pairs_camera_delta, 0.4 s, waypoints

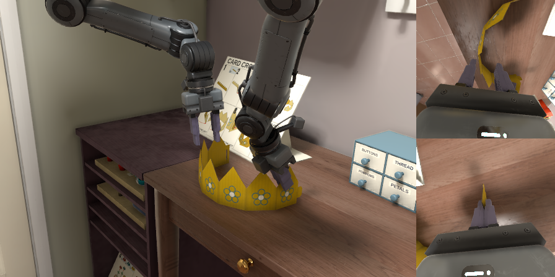R 186 107 1027, 41 73 55, 53 30 -79, 4. L -4 -1 1088, 11 96 26, 96 -17 23, 43. Base. Camera 521, 1 -94 -35

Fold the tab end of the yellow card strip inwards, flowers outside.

R: position x=+0 y=+0 z=+0 grip=-4 | L: position x=-1 y=-14 z=+25 rotation rx=+8.8 ry=+14.1 rz=+3.8 | base forward=+0 left=+0 turn_left=+0.0
